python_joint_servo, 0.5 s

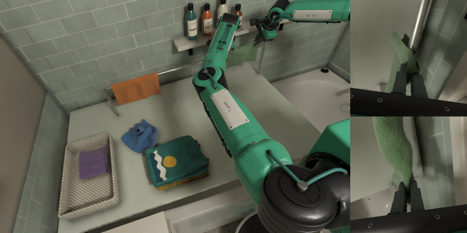R joints 100 23 -111 58 -84 57 -52, 858 -192 235, 43 9 -90, 90 -5 43, 7. L joints 85 1 -75 41 64 -73 -49, 863 0 234, 42 -9 -90, 91 5 41, 8. Torso joints 698. Base. Camera 4 440 820, 66 -10 -74, -29 -95 -13
right.servo_j([1.750, 0.399, -1.934, 1.012, -1.460, 0.990, -0.914])
right.gripper.move(0.007)
left.servo_j([1.490, 0.010, -1.302, 0.707, 1.115, -1.280, -0.856])
left.gripper.move(0.008)
torso.move(0.698)
base.move(0.000, 0.000, 0.000)

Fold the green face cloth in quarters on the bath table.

right.servo_j([1.833, 0.434, -1.912, 1.081, -1.448, 1.066, -0.893])
left.servo_j([1.547, 0.043, -1.269, 0.796, 1.122, -1.368, -0.828])
left.gripper.move(0.005)
